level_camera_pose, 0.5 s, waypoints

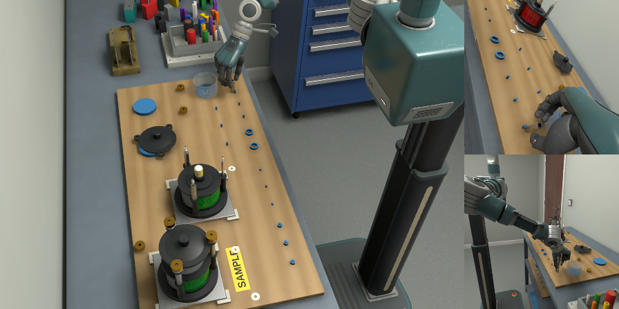R -1 1022 1283, -1 100 1, -61 0 -79, 25, tips 15 27 124, 24 67 126, 7 67 125, -10 40 66, -22 39 59. Base. Camera 1088, 0 73 68, 100 0 0
R500756571499600501439500421025t500500500i500500500m500500500r500500500l500500500 B500500500

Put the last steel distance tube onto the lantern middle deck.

R500756571499600501439500421013t500506500i500492500m500495500r500500499
